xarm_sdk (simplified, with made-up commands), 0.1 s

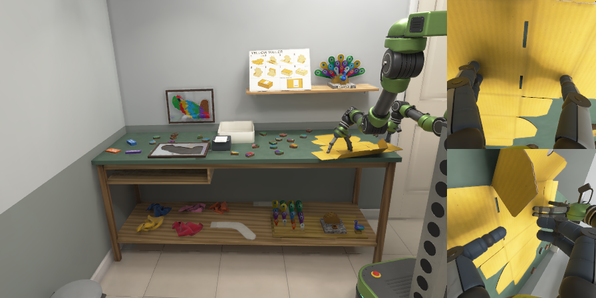R 585 -102 71, 2 78 -63, -8 62 78, 44, tips 0 -32 130, 12 30 130, -12 30 130. L 618 125 16, 3 0 -100, -1 100 0, 126, tips 0 75 145, 12 -75 146, -12 -74 147. Base. Camera -1051 1170 703, 93 -17 -33, -20 -98 -4
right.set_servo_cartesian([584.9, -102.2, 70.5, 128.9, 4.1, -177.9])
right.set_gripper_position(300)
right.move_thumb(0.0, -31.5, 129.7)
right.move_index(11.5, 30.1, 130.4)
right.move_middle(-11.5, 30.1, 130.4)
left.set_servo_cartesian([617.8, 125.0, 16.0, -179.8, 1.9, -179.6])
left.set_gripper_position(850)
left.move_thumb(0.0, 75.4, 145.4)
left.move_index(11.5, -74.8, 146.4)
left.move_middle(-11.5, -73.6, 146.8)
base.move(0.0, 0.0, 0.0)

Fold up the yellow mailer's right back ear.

right.set_servo_cartesian([637.4, -114.8, 66.2, 132.0, 3.9, -178.6])
right.set_gripper_position(302)
right.move_thumb(0.0, -31.2, 129.6)
right.move_index(11.5, 29.7, 130.0)
right.move_middle(-11.5, 29.7, 130.0)
left.set_servo_cartesian([613.0, 127.4, -2.1, -182.4, 1.5, -180.5])
left.set_gripper_position(793)
left.move_thumb(0.0, 63.9, 149.9)
left.move_index(11.5, -43.7, 153.9)
left.move_middle(-11.5, -64.6, 149.8)
base.move(-0.1, -0.1, 0.0)
